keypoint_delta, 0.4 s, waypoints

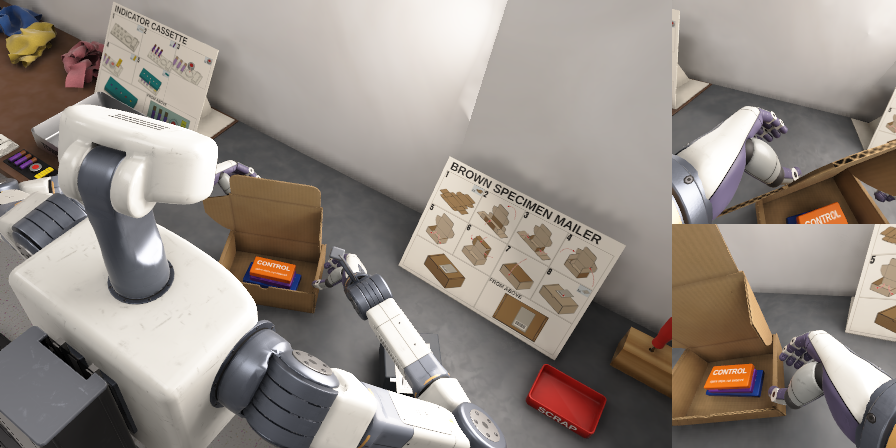R 39 1046 816, -65 71 29, 47 8 88, 44, tips 16 17 125, 21 76 125, 4 76 125, -12 77 122, -28 79 109. L -134 966 984, 74 67 -13, -18 0 -98, 59, tips 15 -10 125, 21 -84 125, 4 -85 125, -12 -84 122, -28 -87 109. Base. Camera 1134, 5 73 68, 100 -6 0

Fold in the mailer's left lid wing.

R500508499504504504500503496t485501498i500500500m501501501r500501500l500501500 L470500501492501485504501492t499502499i500500500m500500500r500500500 B500500500
